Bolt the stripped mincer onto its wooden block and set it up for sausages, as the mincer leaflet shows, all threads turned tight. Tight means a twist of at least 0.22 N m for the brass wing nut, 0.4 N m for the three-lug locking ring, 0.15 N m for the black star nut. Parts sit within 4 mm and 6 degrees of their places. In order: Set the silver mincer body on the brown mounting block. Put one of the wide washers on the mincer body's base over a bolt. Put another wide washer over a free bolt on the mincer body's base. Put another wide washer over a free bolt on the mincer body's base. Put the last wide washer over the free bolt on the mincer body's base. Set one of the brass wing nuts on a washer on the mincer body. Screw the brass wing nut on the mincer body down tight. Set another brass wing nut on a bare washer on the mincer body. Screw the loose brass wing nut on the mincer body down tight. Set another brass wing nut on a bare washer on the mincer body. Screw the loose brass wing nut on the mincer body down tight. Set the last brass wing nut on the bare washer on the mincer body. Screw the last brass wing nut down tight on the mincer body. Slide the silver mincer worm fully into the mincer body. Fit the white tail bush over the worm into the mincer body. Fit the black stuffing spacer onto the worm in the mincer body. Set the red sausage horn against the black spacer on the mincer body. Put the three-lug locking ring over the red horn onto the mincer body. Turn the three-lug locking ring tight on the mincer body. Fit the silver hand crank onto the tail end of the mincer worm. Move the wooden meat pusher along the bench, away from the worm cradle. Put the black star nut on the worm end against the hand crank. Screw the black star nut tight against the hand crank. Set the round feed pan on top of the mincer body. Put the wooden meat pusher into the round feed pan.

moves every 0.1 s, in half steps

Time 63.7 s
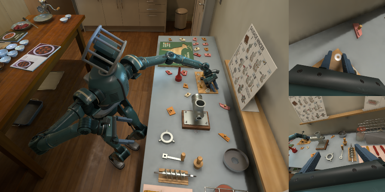C546 R475688371591539510511500401110e359702365 L634776518543570443420500440027e538716555

hold
L500500502
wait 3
L500500500500500500518
hold
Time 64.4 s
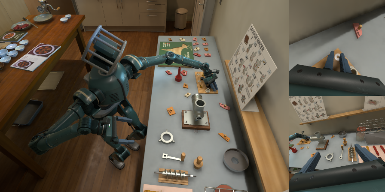C546 R475688371591539510511500401110e359702365 L634776518543570443420500440020e538716555

hold
hold
hold
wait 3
L497504493500496502500
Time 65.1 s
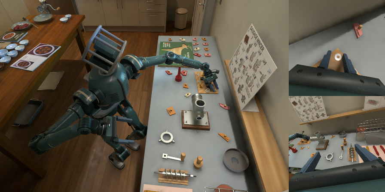C546 R475688371591539510511500401110e359702365 L634776518543570443420500440037e538716555

L496506489502494502500
L497504491
hold
hold
L500500500500500500482
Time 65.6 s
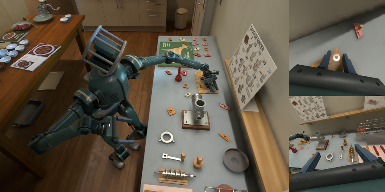C546 R475688371591539510511500401110e359702365 L633777516543571445422500438037e538715556

hold
hold
hold
hold
hold
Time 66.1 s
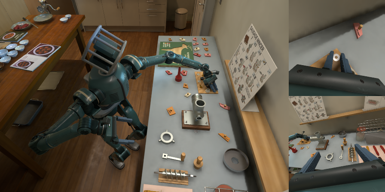C546 R475688371591539510511500401110e359702365 L633777516543571445422500438022e538715556

L498480500500500500497
L492456499500498500500
L472440496502488502500
L453438493503480505500
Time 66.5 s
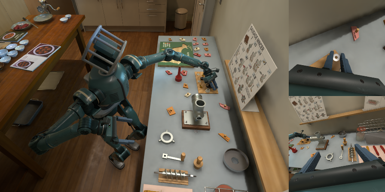C546 R475688371591539510511500401110e359702365 L631769516545572447424500435022e535710562

L437442489505476507500
L427448485505474507500
L420456480505472507500
L409464472505470507500
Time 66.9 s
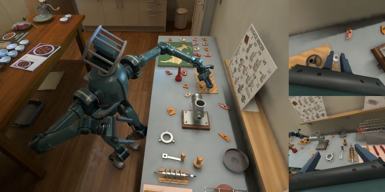C546 R475688371591539511511500401110e359702365 L615758513551575458437499422022e524705576

L402472465505470507500
L401486459505474507500
L400500453503478507500
L398512449503480507500
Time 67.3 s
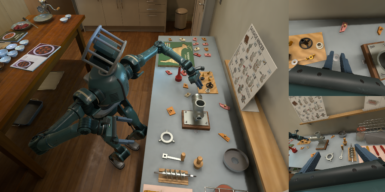C546 R475688371591539510511500401110e359702365 L594754504555578471453500412022e519706581

L399516445503482505500
L402516439503484505500
L411512432502484502500e541486458
Re498496502 L425508420500484500500e563476432
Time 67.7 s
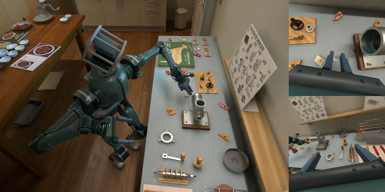C546 R475688371591539510511500401110e358702365 L574757492556580479465501406022e524705576

L437504408500484498500e575472404
L454500398499486494500e576474384
L466496390497488491500
L472494389497488491500
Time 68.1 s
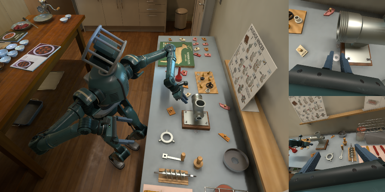C546 R475688371591539510511500401110e359702365 L563757471562577484474501403022e540700552

L472494389497486491500
L472494391497488491500e525488356
L473494397497490491500
L479498412497490491500
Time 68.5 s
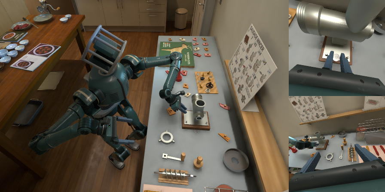C546 R475688371591539510511500401110e359702365 L558756448568573489483501401022e546698522

L484508433499492496500
L490520460498496498500
L495526481
L501518496
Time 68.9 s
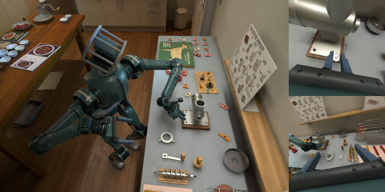C546 R475688371591539510511500401110e359702365 L555759438570571492488500401022e545701510

L500506498
hold
L500500500
hold
hold
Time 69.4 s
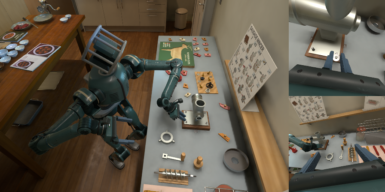C546 R475688371591539510511500401110e359702365 L555760438570571491487500401022e545701510

hold
L514504498
L529508494500498498500
L529514494
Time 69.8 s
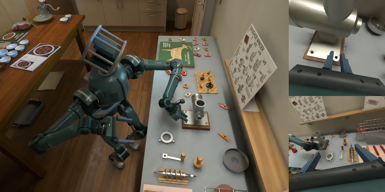C546 R475688371591539510511500401110e358702365 L559761437571570492488500401022e545702510

L517518496
L506518499
L502516500
hold
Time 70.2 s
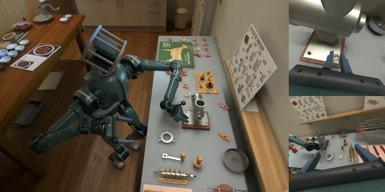C546 R475688371591539510511500401110e358702365 L560764437571570492488500401022e545704509

L500504500
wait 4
L502500500
hold
hold
L502514500
L502526500500500500512
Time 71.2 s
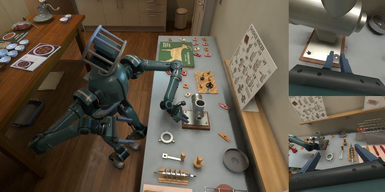C546 R475688371591539510511500401110e358702365 L560765437571570492488500401022e545704509

L502522500
hold
hold
hold
hold
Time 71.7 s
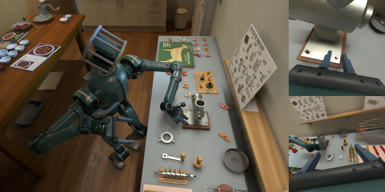C546 R475688371591539510511500401110e359702365 L561768437571570492488500401034e545706509

Re500500502 L493478505e501482504
L487458518500498502504
L492452553501494504500
L505462590505492507500
